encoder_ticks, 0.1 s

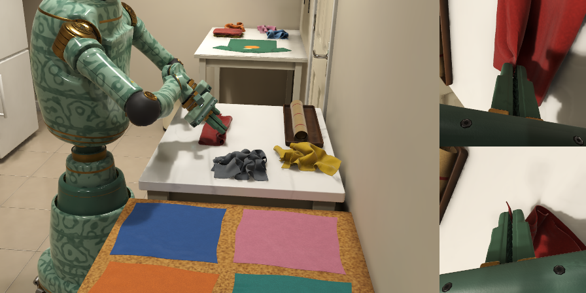R joints 69 35 -89 123 46 -107 -12, 502 -110 882, 74 0 -67, -47 -70 -53, 3. L joints 45 33 -72 128 36 -116 21, 458 110 862, 75 2 -67, -67 6 -74, 3. Torso joints 295. Base. Camera 629 -1650 1461, -8 92 -38, 100 9 2
2830,2448,1036,3450,2574,833,1913,3,2560,2419,1223,3507,2458,726,2282,3,295,0,0,2048

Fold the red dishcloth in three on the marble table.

2845,2445,1044,3449,2596,828,1908,6,2566,2419,1230,3510,2470,724,2275,5,295,0,0,2048
